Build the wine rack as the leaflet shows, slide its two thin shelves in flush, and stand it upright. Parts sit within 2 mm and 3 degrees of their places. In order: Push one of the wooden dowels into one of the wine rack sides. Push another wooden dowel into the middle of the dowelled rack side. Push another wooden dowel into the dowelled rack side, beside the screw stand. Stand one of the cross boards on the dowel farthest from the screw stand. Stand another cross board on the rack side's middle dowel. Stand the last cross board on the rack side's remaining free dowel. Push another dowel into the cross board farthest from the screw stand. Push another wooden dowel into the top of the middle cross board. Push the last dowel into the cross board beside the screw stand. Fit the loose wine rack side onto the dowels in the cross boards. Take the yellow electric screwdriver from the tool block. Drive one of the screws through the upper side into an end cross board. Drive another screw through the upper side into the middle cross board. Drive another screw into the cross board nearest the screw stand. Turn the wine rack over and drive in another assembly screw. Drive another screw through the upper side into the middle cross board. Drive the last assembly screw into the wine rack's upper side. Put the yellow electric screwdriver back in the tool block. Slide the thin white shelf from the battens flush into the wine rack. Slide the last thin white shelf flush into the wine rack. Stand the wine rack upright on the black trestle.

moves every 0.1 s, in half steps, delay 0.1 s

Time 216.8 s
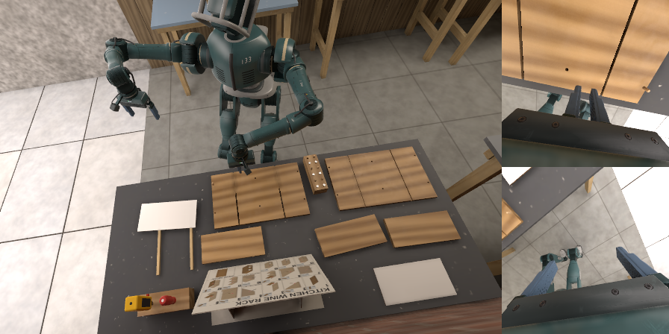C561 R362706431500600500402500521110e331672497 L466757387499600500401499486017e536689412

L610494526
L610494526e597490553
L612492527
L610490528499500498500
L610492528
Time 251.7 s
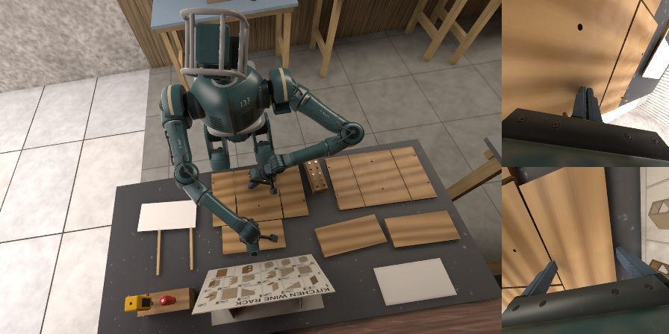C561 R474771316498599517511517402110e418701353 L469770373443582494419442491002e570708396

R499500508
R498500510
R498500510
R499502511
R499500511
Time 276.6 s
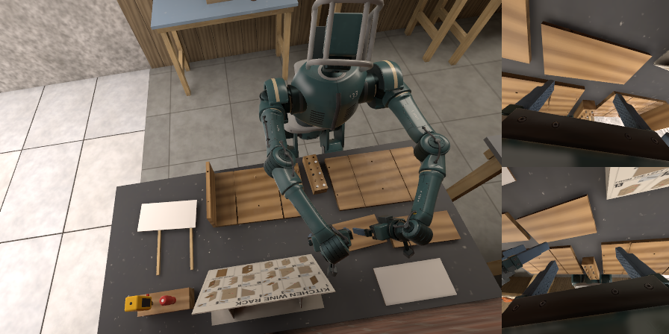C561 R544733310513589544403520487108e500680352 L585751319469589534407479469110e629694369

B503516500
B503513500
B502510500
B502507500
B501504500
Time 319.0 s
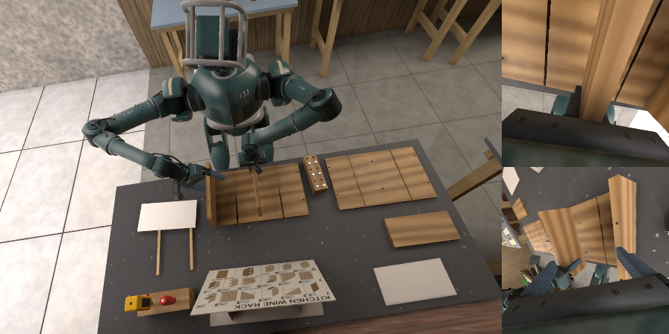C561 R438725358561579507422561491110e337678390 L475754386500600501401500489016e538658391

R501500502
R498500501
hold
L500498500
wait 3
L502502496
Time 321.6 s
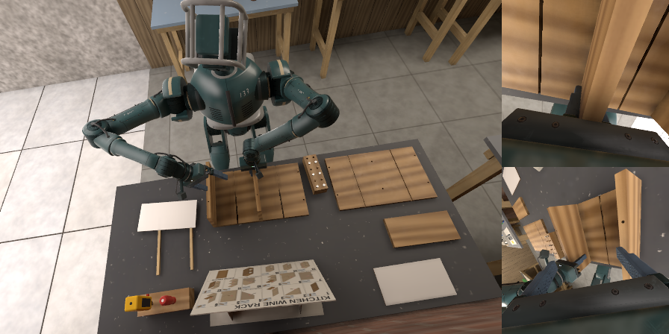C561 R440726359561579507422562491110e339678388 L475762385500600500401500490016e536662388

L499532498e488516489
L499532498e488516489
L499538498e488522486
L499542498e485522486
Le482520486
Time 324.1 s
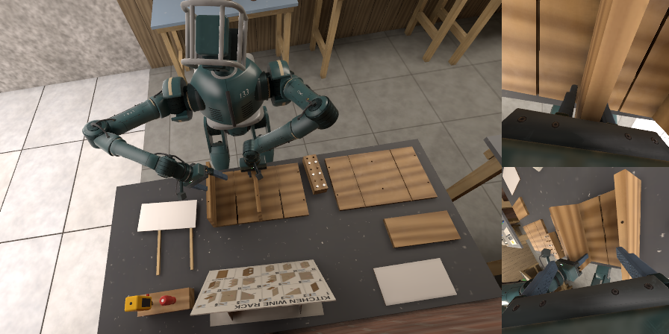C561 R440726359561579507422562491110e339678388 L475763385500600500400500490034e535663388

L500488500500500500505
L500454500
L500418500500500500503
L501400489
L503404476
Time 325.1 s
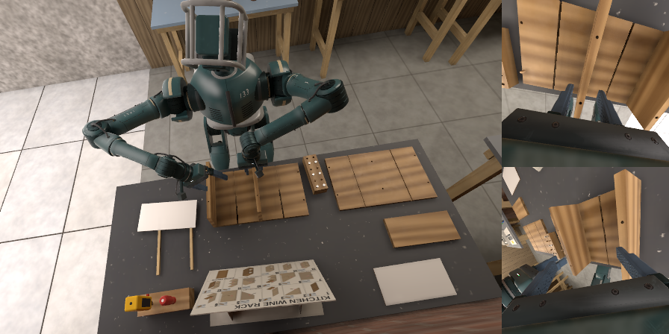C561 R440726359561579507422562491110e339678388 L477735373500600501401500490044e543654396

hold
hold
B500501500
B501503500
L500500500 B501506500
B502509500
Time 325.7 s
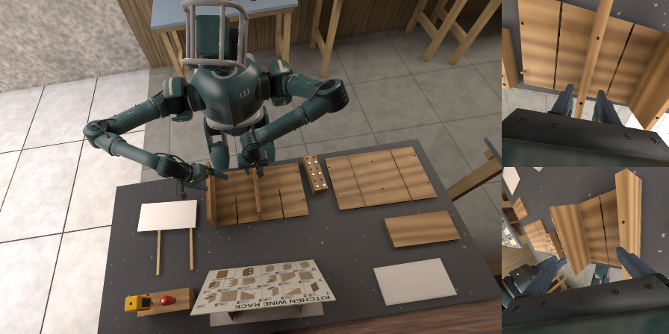C561 R441726359561579507422562491110e339678388 L477735373500600501401500490044e543654396

B503512500
B504515500
B504518500
B504521500
B505524500
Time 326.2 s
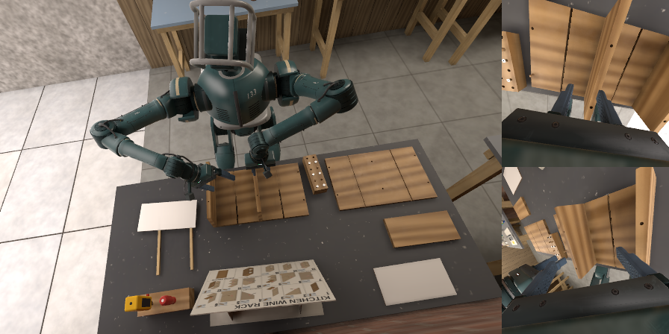C561 R449726358561579507422562491110e346678388 L485735372500600501401500490044e550654396

B506526500
B507528500
B507530500
B507533500
B508535500
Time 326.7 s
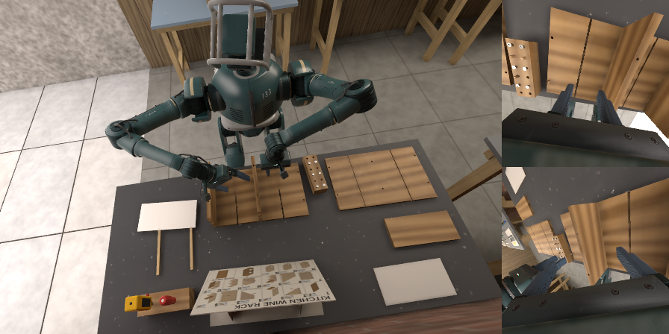C561 R463726357561579507422562491110e360678387 L500735371500600501401500490044e564654395

B508536500
B509537500
B509539500
B509540500
B509541500
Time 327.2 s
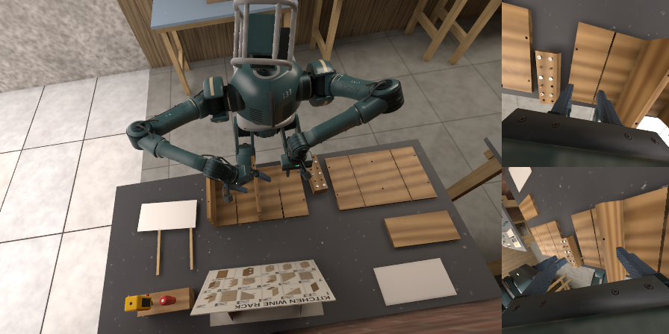C561 R483726355561579507422562491110e380678385 L519735369500600501401500490044e584654393

B509541500
R500500500 B509542500
B509541500
B509541500
B509541500
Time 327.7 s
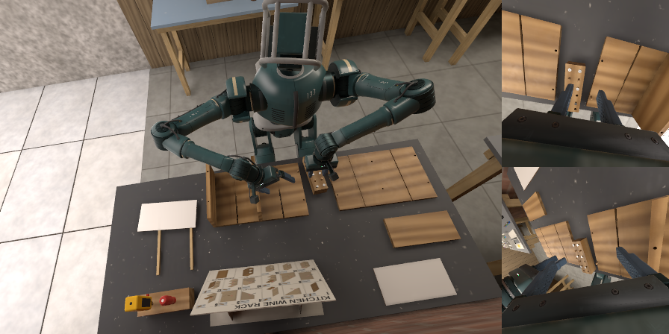C561 R505726354561579507422562491110e402678383 L541735368500600501401500490044e606654391

B509540500
B509539500
B509538500
B509537500
B508535500
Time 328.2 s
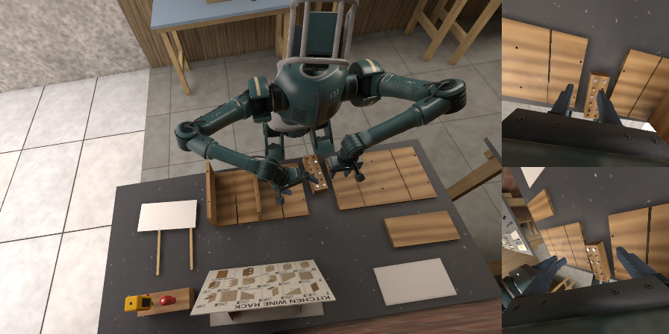C561 R526726352561579507422562491110e423678382 L562735366500600501401500490044e627654390

B507533500
B507531500
B507529500
B506526500
B505524500
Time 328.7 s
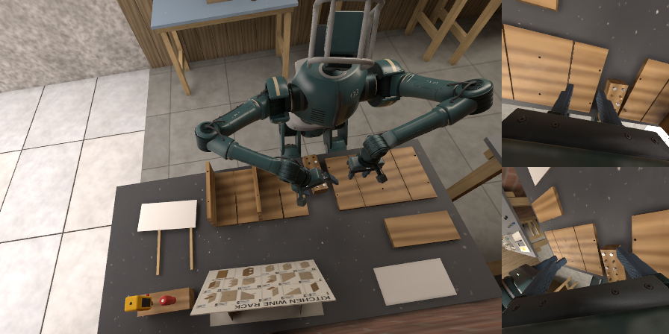C561 R543726350561579507422562491110e440678380 L579735364500600501401500490044e644654388

B505521500
B504519500
B503516500
B503513500
B502509500
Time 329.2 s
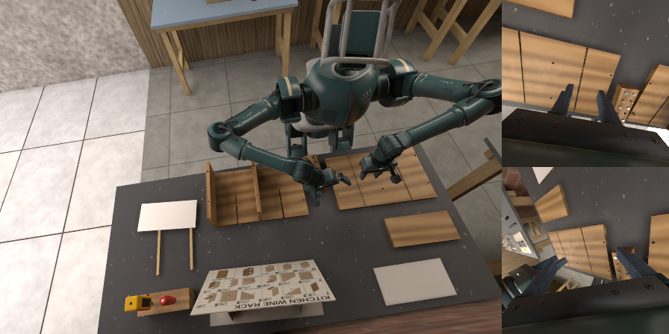C561 R553726350561579507422562491110e451678379 L590735364500600501401500490044e655654387

B502506500
hold
hold
hold
hold
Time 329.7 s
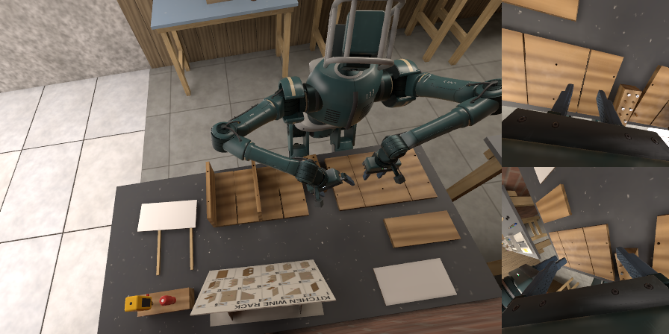C561 R555726349561579507422562491110e454678379 L592735363500600501401500490044e658654387

hold
R521508511500500500493 L514504488501512502505
R544516523500500500480 L529508475503524503513
R571524536500500503500 L546514462504538505500
R586530544500500503481 L558516454502548506511
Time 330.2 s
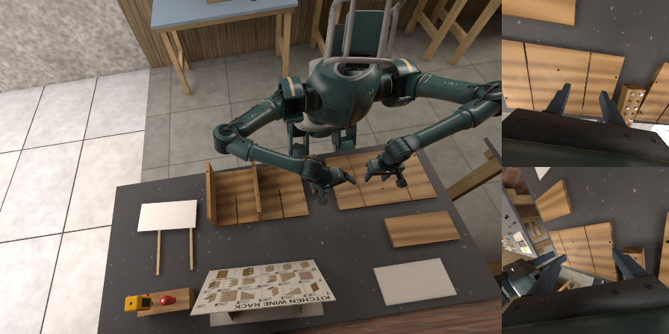C561 R561728352561579507422562491091e456677377 L595736360498600502400498501057e661656387

R592532550 L563518450502552506500
R592534550500500500482e588468449 L561518449504552505508
R593532549498500501500e601464451 L561518449504554505500
R593532549500500503482e611468456 L563518447502554506508
R593532549 L563518447502554506500
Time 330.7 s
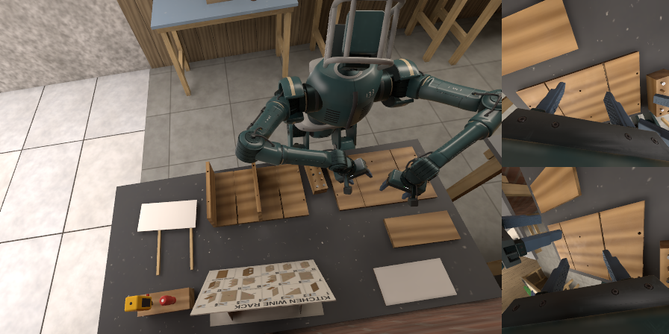C561 R585737365559580507420560490059e477670363 L611741347496600507411493546077e670667388

R590532548500500500483 L561516449502554506509
R590532548498500501500 L560516450504554505500
R593532549500500503483 L561518452504554505508
R593532549 L561518449502554506500e494524487
R592534547500502500482 L563518447502554506508e490522485
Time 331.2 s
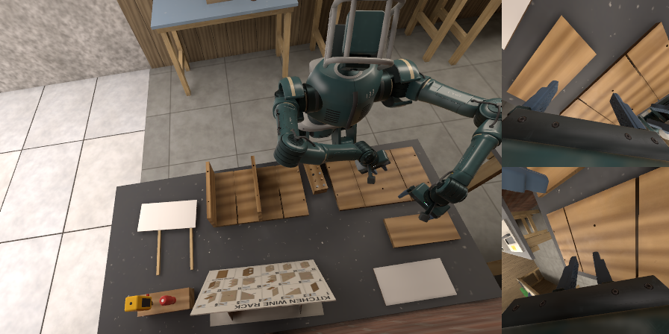C561 R609745378558581507419558490024e508667356 L628746334496599513443487581098e673675387

R592532547 L561518449502554506500e484522482
R589532547498500501491 L558518451502552506505
R574526539e588524519 L551514458502544506500
R558520529 L539510469503534503500
R530510513 L521506484
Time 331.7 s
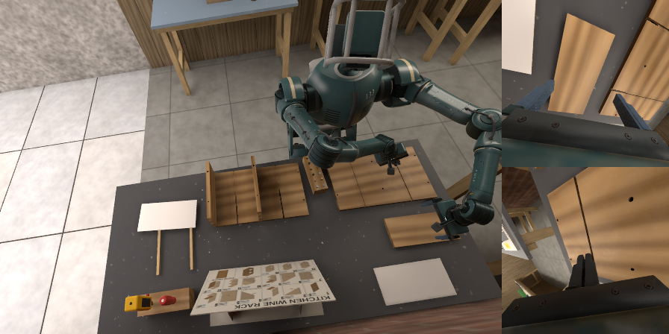C561 R631753390557582507419558490002e536674358 L643750322497598518483482597110e669682382

R510502505 L506502495500506500500
hold
hold
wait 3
R499502498
hold
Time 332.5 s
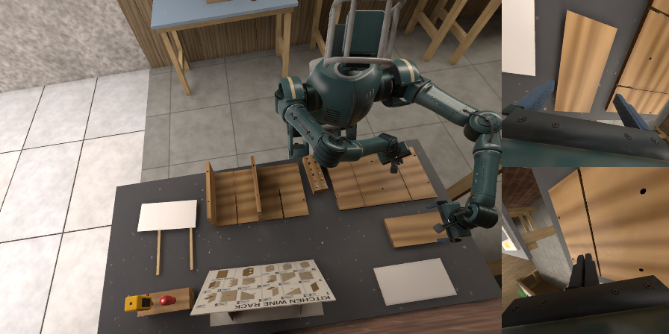C561 R633754392557582507419558490002e540676359 L644750321498598518488482598110e667683381

hold
hold
R502532511501502502500 L500540494499502498500
R506564522 L502578490497502500500
R506566519 L502590493
R504544507 L500572494
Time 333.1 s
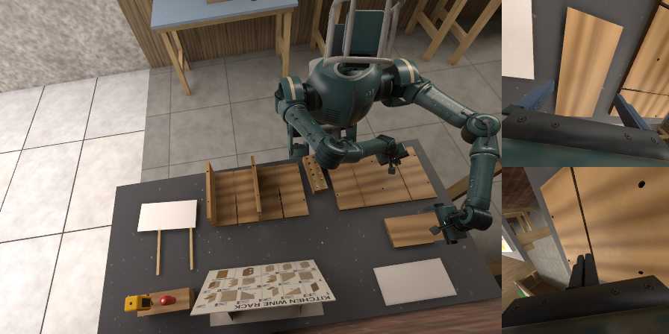C561 R634760394557582507419557491002e542681359 L644758320498598518489482598110e666687380

R501530504e499536496 L499558498
R498524501e496536495 L500548500
R499516498e499522498 L501528507
R500508500e499512498 L498508515
R500506500 L497500527
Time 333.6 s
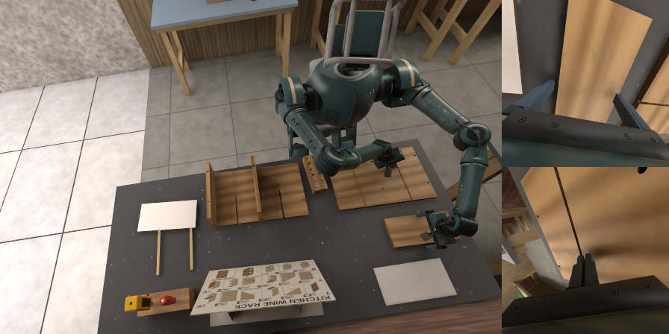C561 R634768395557582507419558491002e543690358 L645772320498598517489483598110e665694379

R500506500 L496498532
R500510500 L496502538
R500512500 L496502538502500499500
R500516500 L498500537
R500518500500500503500 L499500535
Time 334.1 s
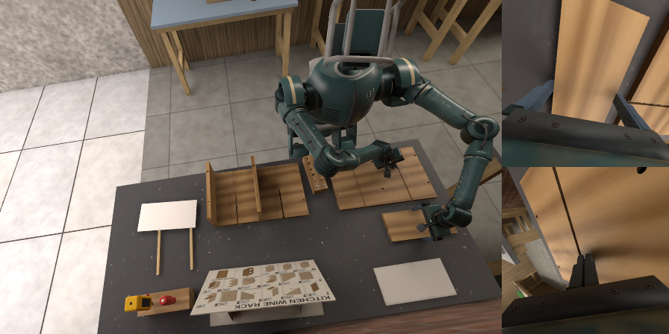C561 R634769395558581507419558491002e543691358 L643772328498599516489483598110e671691383

R500520500 L499500530
R500522500 L499500523
L499502517
L499502514
L501502513
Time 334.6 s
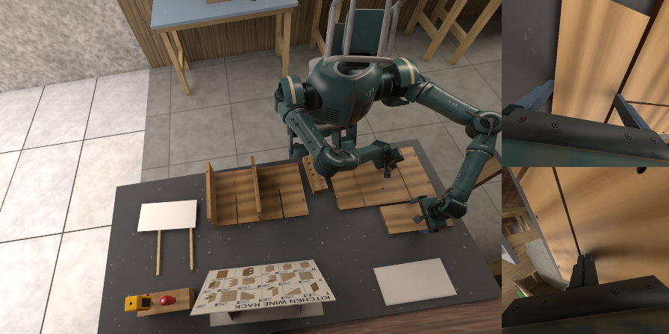C561 R634769395558581507419558491001e542691358 L643772335498599517489483598110e676690387

L502500511
L501502510
L501500510
L501496510
L501492510
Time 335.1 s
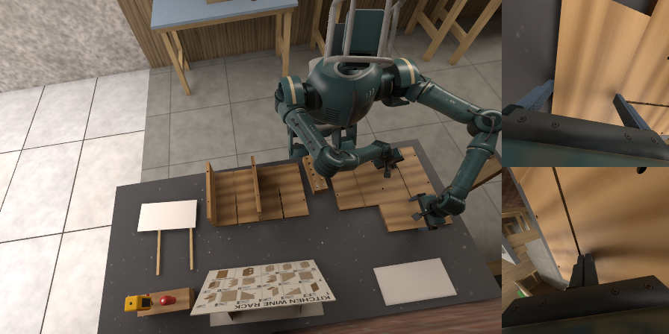C561 R634769395558581507419558491001e542691358 L642772337498599516489484598110e678690389

L501486510
L501478510
L499470511
L499464514
L499458520
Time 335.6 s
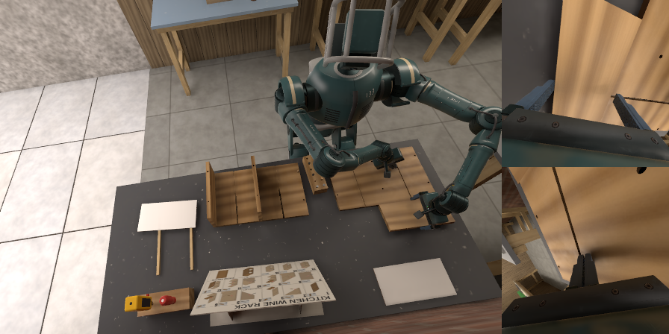C561 R634769395558581507419558491001e542691358 L642767337498599515489485598110e679687390

L498454525
L498456534e514470522
L499458538
L499462544
L497468548
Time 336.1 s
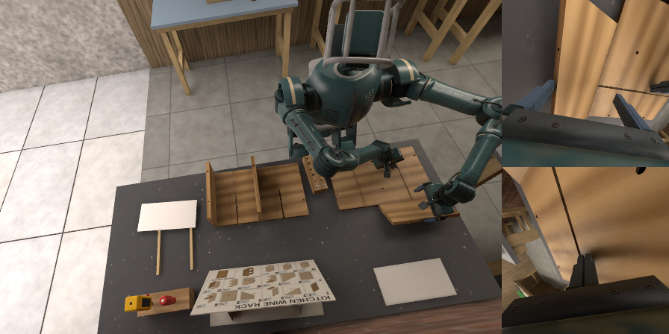C561 R634769395558581507419558491001e542692358 L642755341498599514489485598110e682681394

L495474552506500500500
L496482556
L496490556
L498496555
L498500549
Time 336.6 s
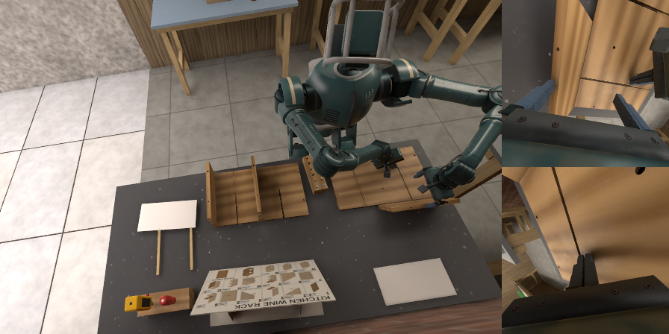C561 R634769395558581507419558491001e542692358 L640746353499599514489486598110e688677402

L500504543
L502508533
R503518500 L501508523
R503502500 L503504513
R502478499e501474502 L504498505506500500493
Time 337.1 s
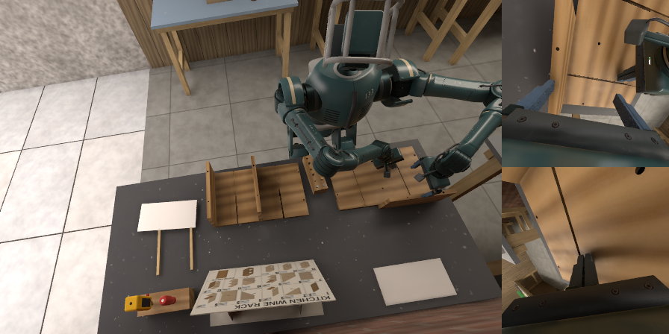C561 R634769395558581507419558491001e542692358 L639744362498599514489486598110e691677408

R493442498e487448498 L505490496503500500500
R480416499e471434494 L502482487499500498481
R458418497e451436490 L501482477493500498500
R442428495e441442490 L502488472490500498485
R435432493e432446493 L504492468489500499500
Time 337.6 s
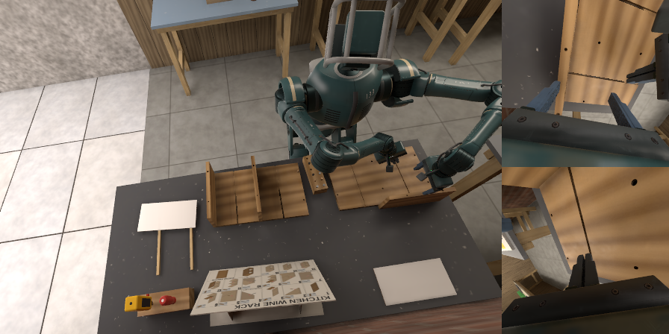C561 R630755394557582507418557491002e537680357 L640741360499599513489487599091e690676408

R435432493e427448495 L502492469489500499485
R434434494e423450501 L503494470489500499500
R437436494502500499500e422454505 L503494470489500499490
R446446496 L503494476490500498500
R459458496 L503496482492500499500
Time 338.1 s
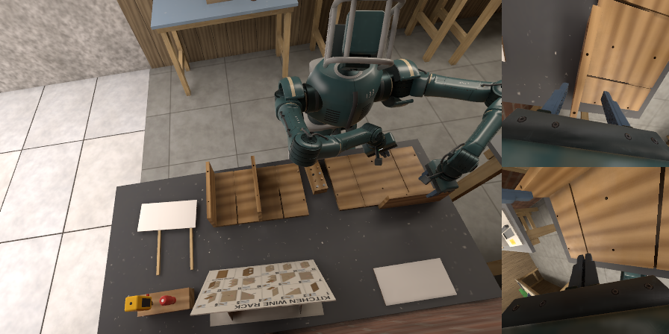C561 R614739392557582506418557491002e518666357 L641740353499600504489495599062e690675407

R477478499 L502500490
L502500496
hold
hold
hold
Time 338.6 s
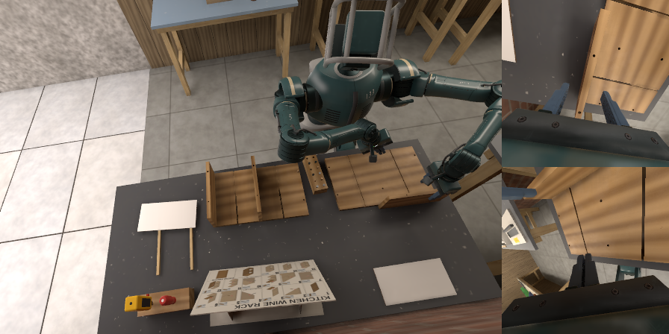C561 R607732392557582507419557491002e510663357 L641739350500600500489500599060e689675406

hold
hold
hold
L515518502500500500492
L532538504500500500479
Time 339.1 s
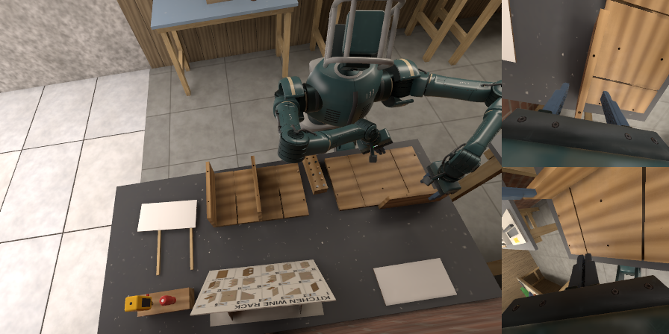C561 R607732392557582507419557491002e510663357 L641739350500600500489500599060e689675406

L551560506
L558570508500500500485e521524530
L558574508
L549570505
L541566504
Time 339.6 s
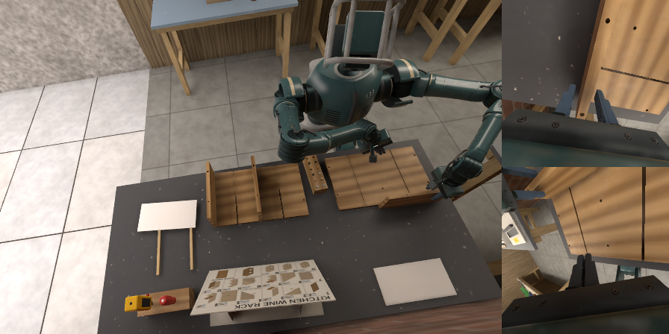C561 R607732392557582507419557491002e510664357 L653753351500600500489500599036e694681412

L532558504
L517544501
L506532500
L500520500
L500512500
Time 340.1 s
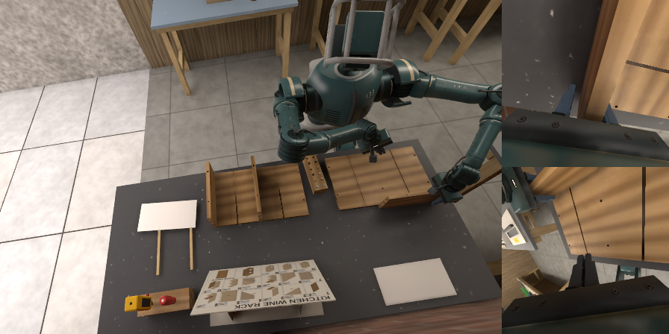C561 R607732392557582507419557491002e510663357 L660767352500600500489500599036e695686413

L500506500
L500508500
L500508500500498500500
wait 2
L500508500500500500464
hold
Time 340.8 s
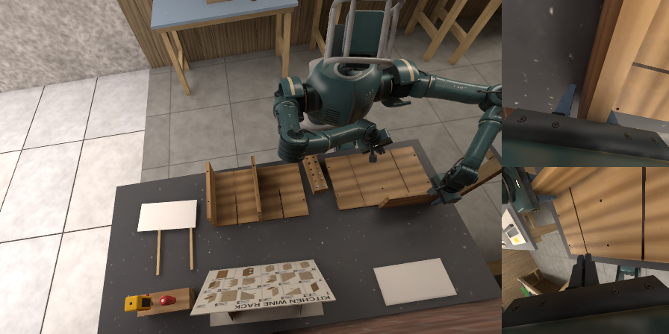C561 R607732392557582507419557491002e510663357 L660768352500600499489501599036e695687413

hold
hold
hold
hold
hold
hold
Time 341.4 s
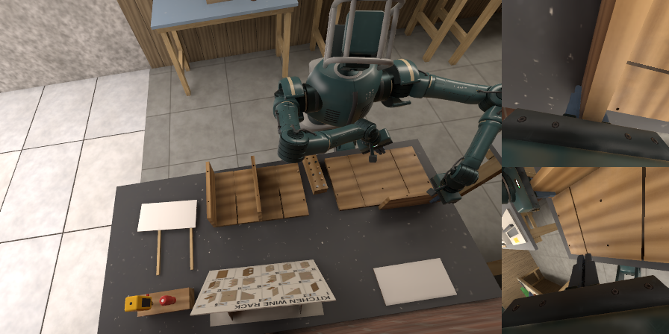C561 R607732392557582507419557491002e510663357 L660768352500600500489500599016e695687413

L500484500
R497500497500500500507 L500458503
R481496490 L497420500
R459492480500500500512 L497396503e503464519
R436490466 L497384500
R421490458500500497513e394508516 L496388501
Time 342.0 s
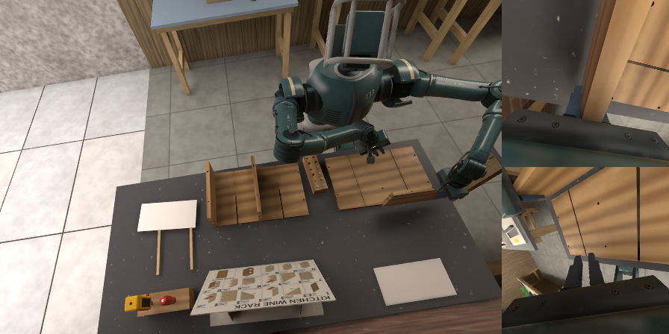C561 R605731390557582507419557491013e505664358 L660757352501600499489501599016e696682416

R412490455 L484396506501492502500
R411488453500500500512 L468406509501482502500
R412488452500502500500 L451436511501474502500
R414488453502502499512 L438464514500466500500
R411488453 L421486519498456501500
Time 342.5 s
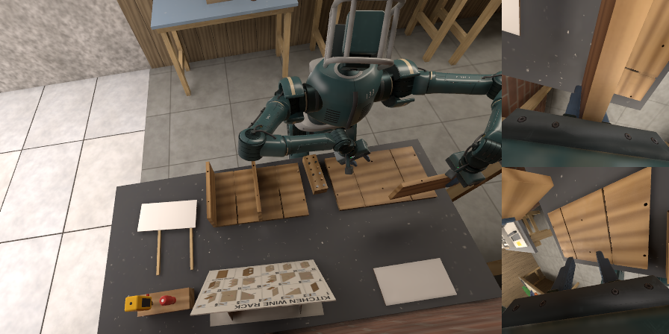C561 R582728377558581506419558492040e476669364 L654730354501600500478500597016e694674416

R412488455500500500513 L406496524500448503500e476470470
R414488453499500498500 L399500525500444503500
R412488452499500498513 L399500525500444503500
R412488452 L399498525498444501500
R414488453500500500512 L399498525498442501500
